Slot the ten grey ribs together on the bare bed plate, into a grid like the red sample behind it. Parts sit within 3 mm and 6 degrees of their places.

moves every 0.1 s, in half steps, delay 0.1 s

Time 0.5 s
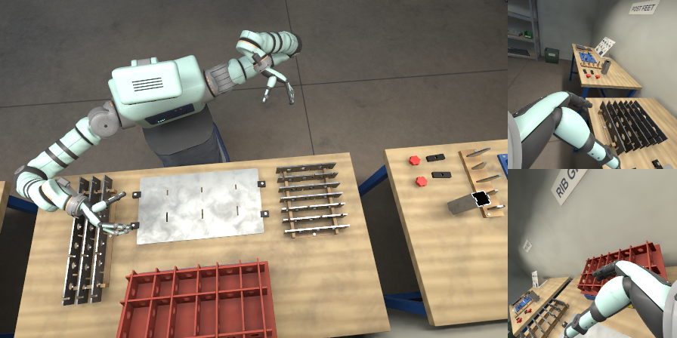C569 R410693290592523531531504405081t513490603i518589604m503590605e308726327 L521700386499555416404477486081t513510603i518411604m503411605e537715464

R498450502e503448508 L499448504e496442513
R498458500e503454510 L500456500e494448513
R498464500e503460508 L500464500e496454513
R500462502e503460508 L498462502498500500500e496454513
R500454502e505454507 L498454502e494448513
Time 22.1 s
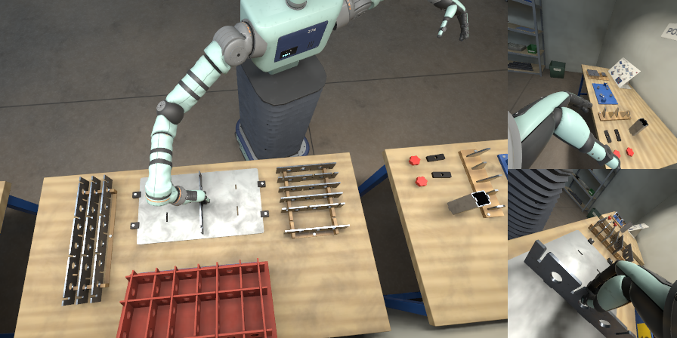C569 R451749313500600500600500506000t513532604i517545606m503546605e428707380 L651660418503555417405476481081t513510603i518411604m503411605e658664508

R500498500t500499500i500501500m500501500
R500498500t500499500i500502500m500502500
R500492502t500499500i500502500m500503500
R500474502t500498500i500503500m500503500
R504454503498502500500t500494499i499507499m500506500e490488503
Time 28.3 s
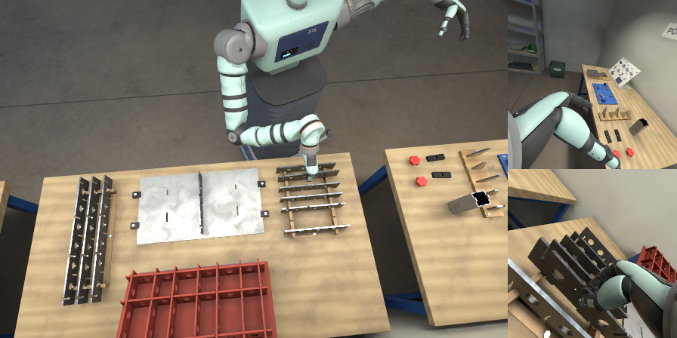C569 R552743337500600500509500400001t513533604i517546605m503546605e485735375 L651660418503555417405476481081t513510603i518411604m503411605e658664508

R471410494500484500500
R454428486500472500500
R443458483500466502500
R439482484500464502500
R439492484500464500500
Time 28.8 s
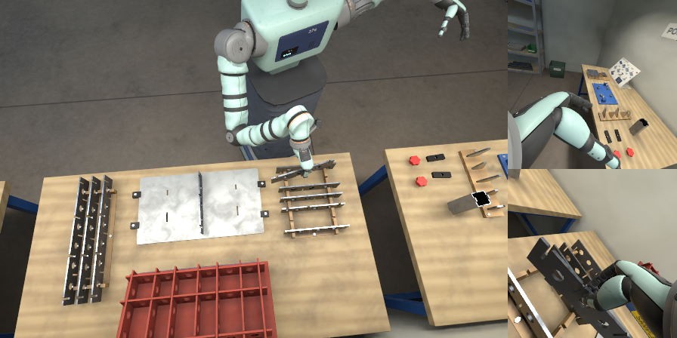C569 R542726334500600500532500405001t513533604i517546605m503546605e485733372 L651660418503555417405476481081t513510603i518411604m503411605e658664508

R443496483500464500500
R445496483500464500500
R446494485500464500500
R446494485500464500500
R446496485500464500500
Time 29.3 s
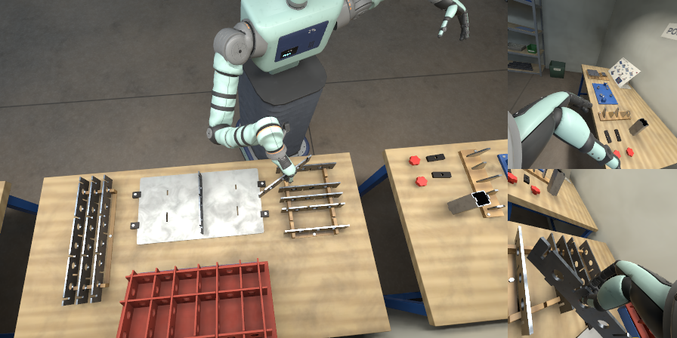C569 R527726329500600500563500422001t513533604i517546605m503546605e468732374 L651660418503555417405476481081t513510603i518411604m503411605e658664508

R446496485500464500500
R446494485498464500500e475496507
R446496487500464500500e480496505
R448494487500464500500
R448494485500464502500
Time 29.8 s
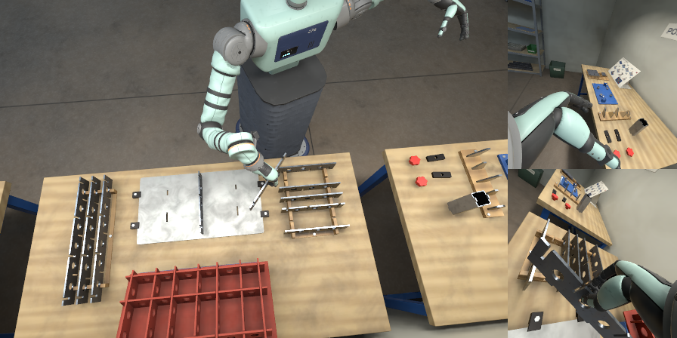C569 R512726324501600500586499449001t513533604i517546605m503546605e459731377 L651660418503555417405476481081t513510603i518411604m503411605e658664508

R446496485500464502500
R446496485500464500500
R446494485500464500500e481478490
R444494485498464502500
R446500485498464502500
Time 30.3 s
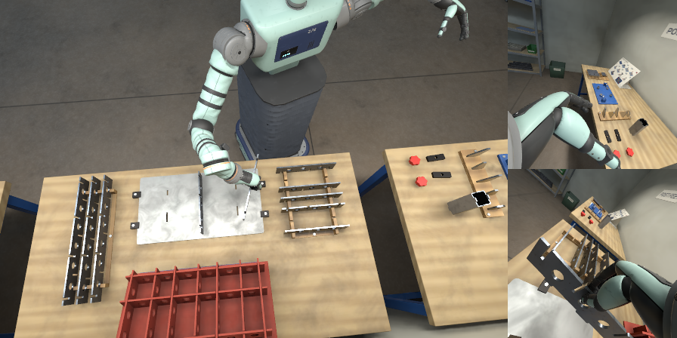C569 R497726320501600500598499482001t513533604i517546605m503546605e452726375 L651660418503555417405476481081t513510603i518411604m503411605e658664508

R452520486500468500500
R458544489500472500500
R475562493500480502500e505514507
R492568497500490502500
R500556500
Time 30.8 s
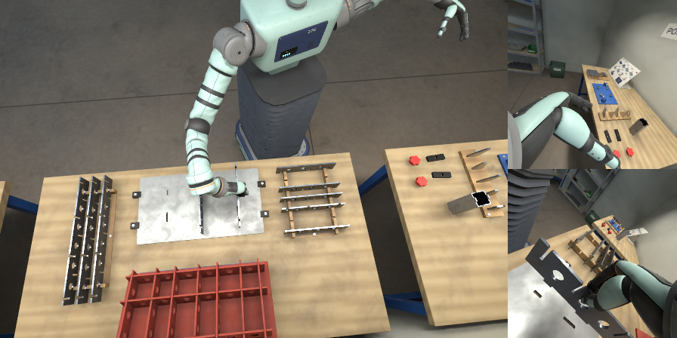C569 R486738316500600501600500508001t513533604i517546605m503546605e449724375 L651660418503555417405476481081t513510603i518411604m503411605e658664508

R502536504t502512496m500495498
R503514506
R501498504
hold
hold
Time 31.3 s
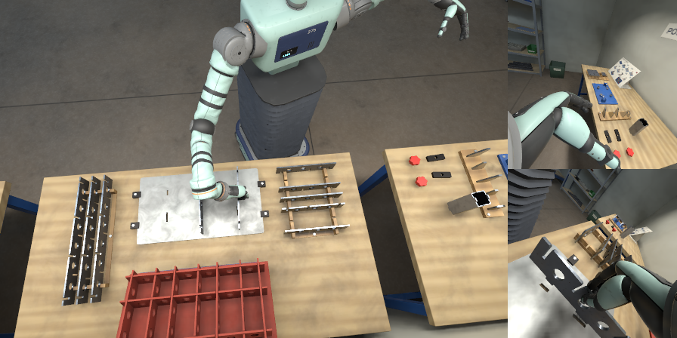C569 R486746316500600500600500508000t513533605i517546605m503546605e452729377 L651660418503555417405476481081t513510603i518411604m503411605e658664508

hold
R500494502
R502494502
hold
hold
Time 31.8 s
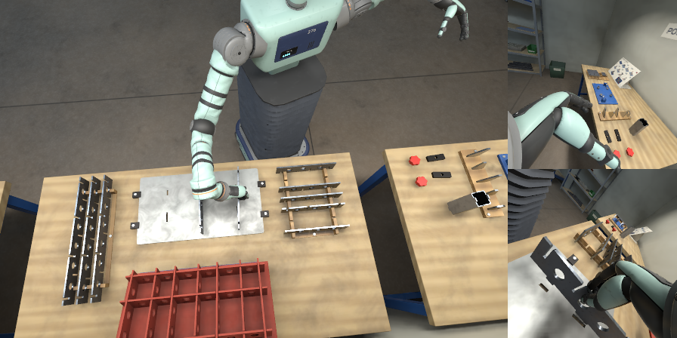C569 R487746316500600500600500508000t513533605i517546605m503546605e453729377 L651660418503555417405476481081t513510603i518411604m503411605e658664508

R501492504
hold
R500494502
R498496502500496500500
R492498503500494500500
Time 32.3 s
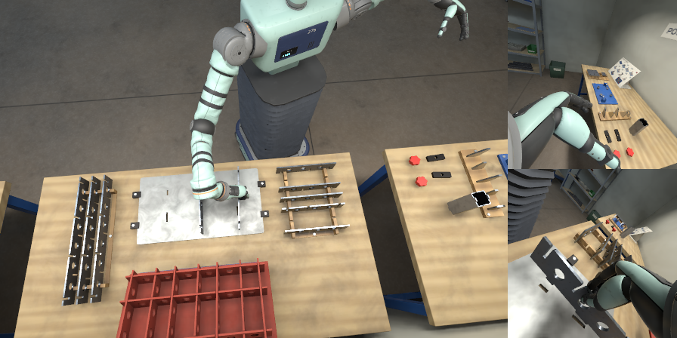C569 R487746316500600500600500509000t513533605i517546605m503546605e453729377 L651660418503555417405476481081t513510603i518411604m503411605e658664508

R490498501500494500500
R490498501500492500500
R492498503498494500500
R496498502
R498500502
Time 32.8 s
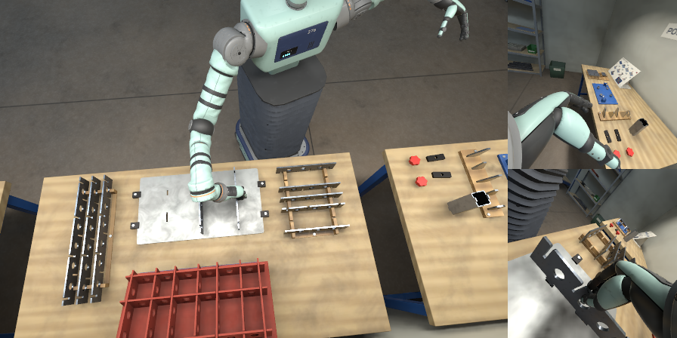C569 R485747316500600500599500514000t513533605i517546605m503545605e452728377 L651660418503555417405476481081t513510603i518411604m503411605e658664508

R500500502
hold
R500496502
hold
hold
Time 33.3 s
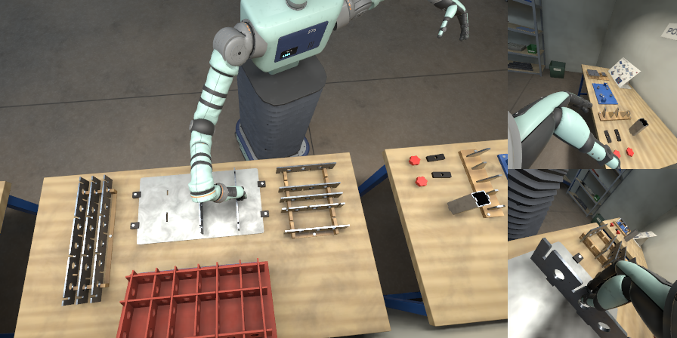C569 R485749316500600500599500514000t513532605i517546605m503545605e452728377 L651660418503555417405476481081t513510603i518411604m503411605e658664508

R499496504
R499500504
R498500502
R498502502t501510497i500494498m500497499
Rt500503499i500498499m500499499
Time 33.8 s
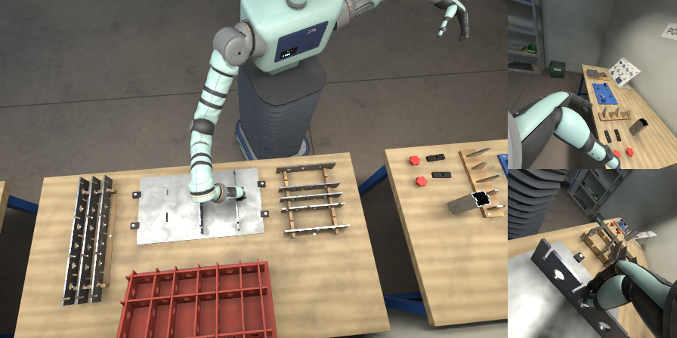C569 R484750316500600500599500514000t513532605i517546605m503545605e452729377 L651660418503555417405476481081t513510603i518411604m503411605e658664508

Rt500499500i500501500m500501500
Rt500499500i500501500m500502500
R500494502t500498500i500502500m500502500
R500476502t500498500i500503500m500503500
R502454502500502500500t500495500i500506500m500506500e491480489
R516434500500510500500t500495499i500506500m500506500e490476483
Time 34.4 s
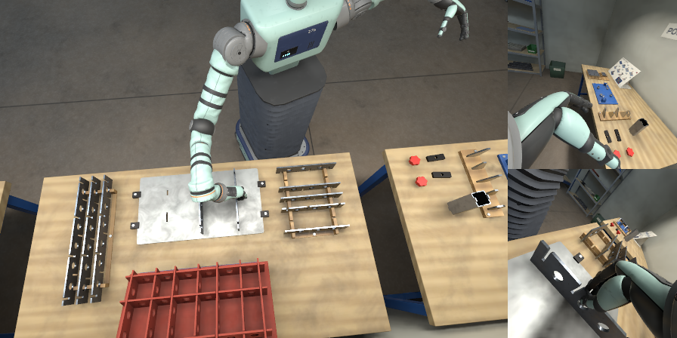C569 R484748316500600500599500514006t513529605i517548605m503548605e452728377 L651660418503555417405476481081t513510603i518411604m503411605e658664508

R532424498500520500500e493476481
R544444496500528500500t500498500e510492487
R554472495500534498500t500499500
R558490495500536498500
R558496495500536498500
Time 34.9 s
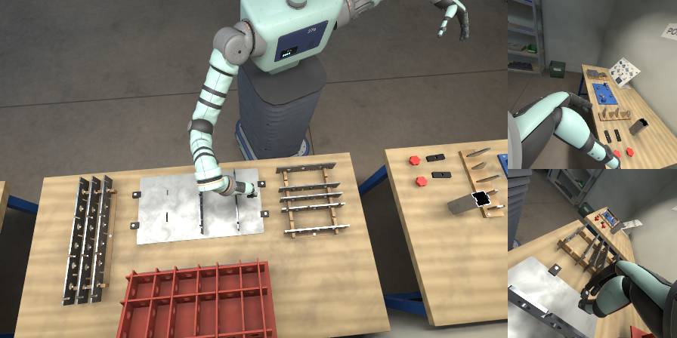C569 R492734315499600500600501497016t513525604i517554605m503554605e453725374 L651660418503555417405476481081t513510603i518411604m503411605e658664508

R556496495500538498500
R554496495500538500500e540522501
R552496495498536500500e542520501
R552496495498536498500e540516501
R552496495500536498500e540512501
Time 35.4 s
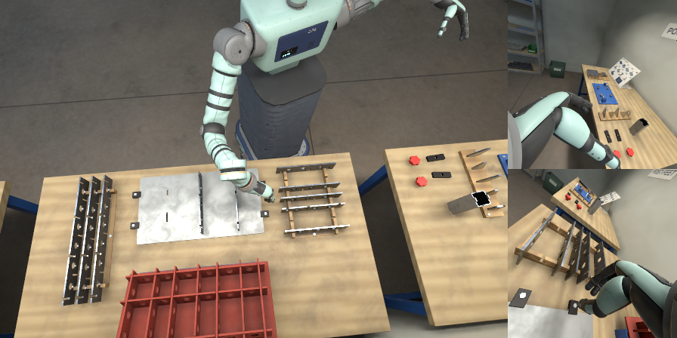C569 R510733313499600500591501458017t513525604i517554605m503554605e463731374 L651660418503555417405476481081t513510603i518411604m503411605e658664508

R552496497500536500500e542510499
R552496497498536500500
R552496495498536500500
R552496495498538500500
R552496495500538500500
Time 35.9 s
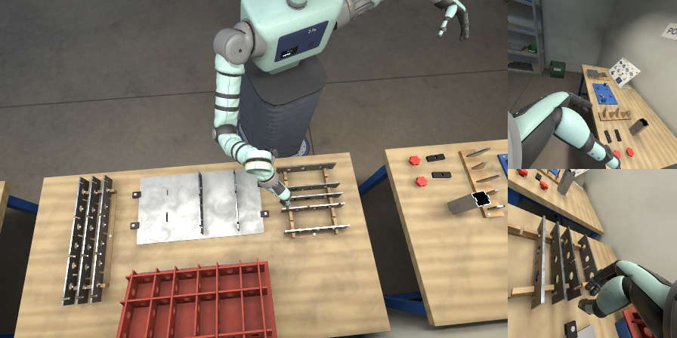C569 R525733311500600500571500429017t513525604i517554605m503554605e474733373 L651660418503555417405476481081t513510603i518411604m503411605e658664508

R552496495500536498500
R554496495498536498500
R554496495498536500500
R554496495498536500500
R556498495498536500500
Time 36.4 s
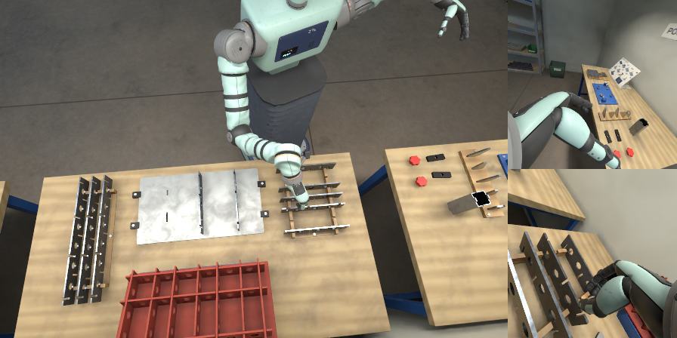C569 R540733309500600500541500409017t513525604i517554605m503554605e488732372 L651660418503555417405476481081t513510603i518411604m503411605e658664508

R554504495500536500500
R546526496500530500500e532488496
R536546497498524500500e507494495
R518550500e496502501
R502544502500504498500e489508505
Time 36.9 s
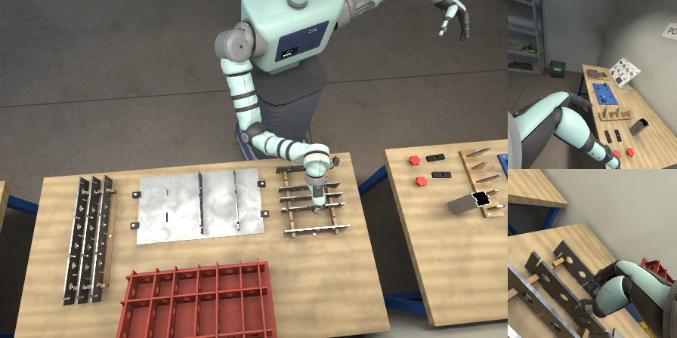C569 R555739307499600500511500401017t513525604i517554605m503554605e500729371 L652660418503555417405476481081t513510603i518411604m503411605e658664508

R498536500e489508505
R496528501e497510508
R496514502e501508508
hold
R498498500
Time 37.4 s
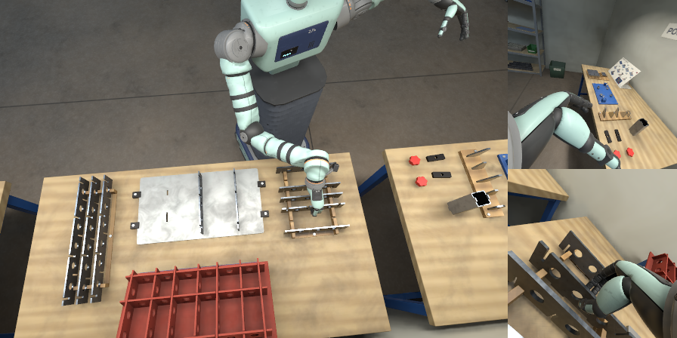C569 R555748307500600500509500400017t513525604i517554605m503554605e498732374 L651660418503555417405476481081t513510603i518411604m503411605e658664508

hold
Rt500503500i500497500m500498500
R496500501t500505500i500495500m500496500
R494502501i500495500m500496500
Rt500504500i500494500m500495500
Rt500504500i500494500m500495500
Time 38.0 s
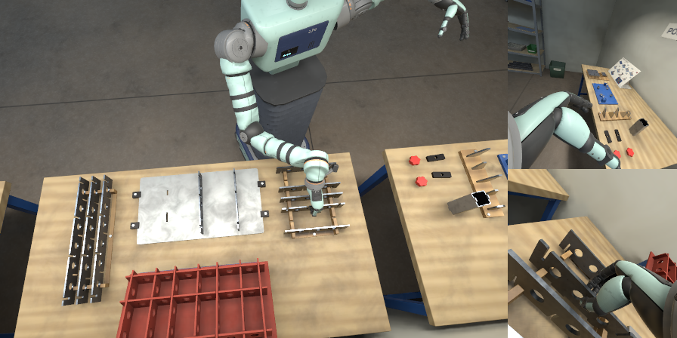C569 R555749307500600500509500400009t513528604i517550606m503551605e498732374 L651660418503555417405476481081t513510603i518411604m503411605e658664508

Rt500504500i500494500m500495500
Rt500504500i500494499m500495500
R498498500t500501500i500497499m501500500
Rt500506498i500494498m501499499
Rt501511496i499492497m501498498
